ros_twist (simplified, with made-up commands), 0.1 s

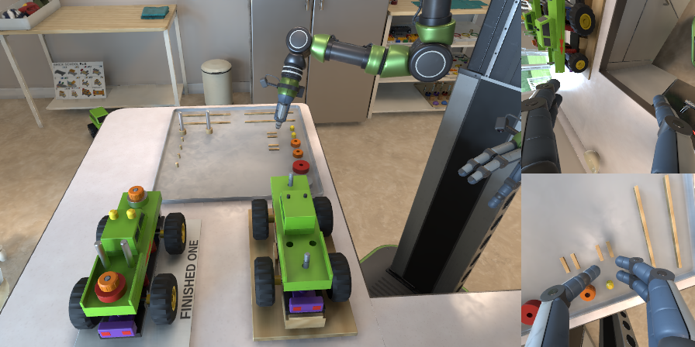R 293 -453 977, 6 -21 -98, -76 -65 9, 21, tips 0 -20 145, 12 19 147, -12 19 146. L 297 141 1100, 65 -24 -72, -68 25 -69, 126, tips 0 75 145, 12 -74 147, -12 -74 147. Base. Camera 965 287 1567, -49 -61 -63, -78 63 0

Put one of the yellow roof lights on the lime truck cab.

right_twist: {linear: {x: -0.066, y: 0.076, z: -0.038}, angular: {x: 0.46, y: 0.01, z: -0.70}}
right_gripper: {position: 0.022}
right_thumb: {thumb_x: 0.000, thumb_y: 0.000, thumb_z: 0.000}
right_index: {index_x: 0.000, index_y: 0.000, index_z: 0.000}
right_middle: {middle_x: 0.000, middle_y: 0.000, middle_z: 0.000}
left_twist: {linear: {x: 0.000, y: 0.000, z: 0.000}, angular: {x: 0.00, y: 0.00, z: 0.00}}
left_gripper: {position: 0.126}
left_thumb: {thumb_x: 0.000, thumb_y: 0.000, thumb_z: 0.000}
left_index: {index_x: 0.000, index_y: 0.000, index_z: 0.000}
left_middle: {middle_x: 0.000, middle_y: 0.000, middle_z: 0.000}
cmd_vel: {linear: {x: 0.000, y: 0.000}, angular: {z: 0.00}}
